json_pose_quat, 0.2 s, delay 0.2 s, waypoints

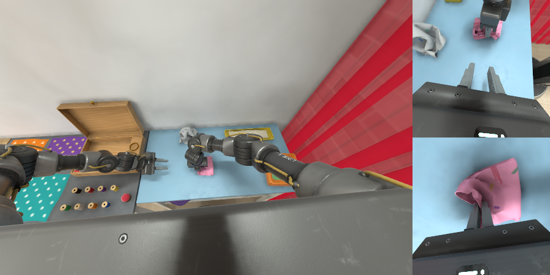R 436 8 16, 10 -9 -99, -7 -99 9, 6. L 431 198 105, 14 -72 -68, -98 1 -21, 30. Base. Head -5 57. Camera 119 -5 838, 54 -5 -84, -9 -100 0
{"right": {"position": [0.436, 0.008, 0.016], "rotation": [0.045, 0.997, -0.031, 0.050], "gripper": 0.006}, "left": {"position": [0.431, 0.198, 0.105], "rotation": [0.206, 0.618, -0.679, 0.340], "gripper": 0.030}, "base": [0.000, 0.000, 0.000], "head": [-0.086, 0.995]}

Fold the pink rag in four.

{"right": {"position": [0.436, 0.002, 0.034], "rotation": [0.045, 0.997, -0.032, 0.049], "gripper": 0.004}, "left": {"position": [0.431, 0.197, 0.106]}, "head": [-0.083, 0.996]}
